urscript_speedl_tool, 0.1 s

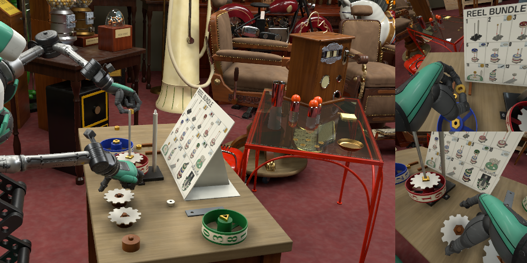R -208 669 1288, -23 87 44, 85 -4 53, 96, tips 16 -10 124, 23 99 126, 6 104 125, -10 40 66, -22 39 59. L -221 565 1666, 33 89 -33, -74 2 -67, 7, tips 18 -30 107, 19 -61 108, 6 -45 63, -10 -42 56, -22 -42 51. Base. Camera 736, 2 35 94, 100 -5 0

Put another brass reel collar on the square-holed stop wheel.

speedl(in_tool([0.000, 0.000, 0.000, 0.00, 0.00, 0.00]), a=5) # right
rq_move(1) # right
set_thumb([0.000, 0.000, 0.000]) # right
set_index([0.000, 0.000, 0.000]) # right
set_middle([0.000, 0.000, 0.000]) # right
set_ring([0.000, 0.000, 0.000]) # right
set_little([0.000, 0.000, 0.000]) # right
speedl(in_tool([0.194, 0.130, -0.029, 0.00, 0.00, 0.00]), a=5) # left
rq_move(253) # left
set_thumb([0.000, 0.000, 0.000]) # left
set_index([0.000, 0.000, 0.000]) # left
set_middle([0.000, 0.000, 0.000]) # left
set_ring([0.000, 0.000, 0.000]) # left
set_little([0.000, 0.000, 0.000]) # left
set_base([0.000, 0.000, 0.00])
